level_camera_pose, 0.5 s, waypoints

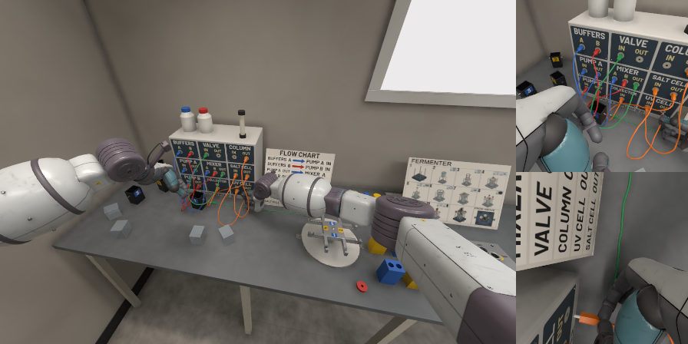R -73 682 717, -73 39 56, 35 92 -19, 0, tips 23 47 133, 28 64 136, 9 54 87. L -255 450 508, 50 86 3, 44 -23 -87, 6, tips 24 -39 133, 26 -78 135, 8 -54 92. Base. Camera 1536, 0 58 82, 100 0 0
R482670429427539556535592481000t500500500i500500500m500500500 L436612377550586503544477413006t500500500i500500500m500500500 B500500500

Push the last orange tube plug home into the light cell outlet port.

R482671432t501504498i501495497 L436612377550586503544477413007m500501499
